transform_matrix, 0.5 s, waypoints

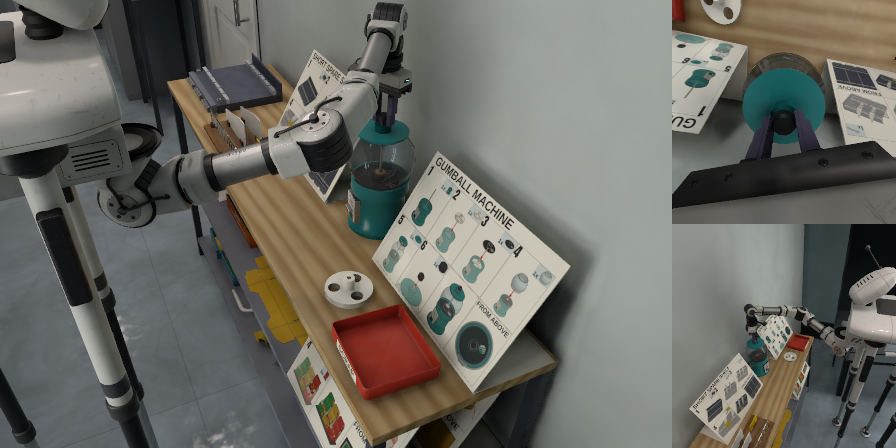R 812 92 297, 1 0 -100, -39 92 0, 30. Camera 197 -964 909, 34 72 -60, 91 -42 0
matrix: -0.922 -0.387 0.005 0.812 -0.387 0.922 0.001 0.092 -0.005 -0.001 -1.000 0.297; gripper: 0.030

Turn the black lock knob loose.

matrix: -0.948 -0.319 -0.003 0.811 -0.319 0.948 -0.011 0.093 0.007 -0.009 -1.000 0.297; gripper: 0.040
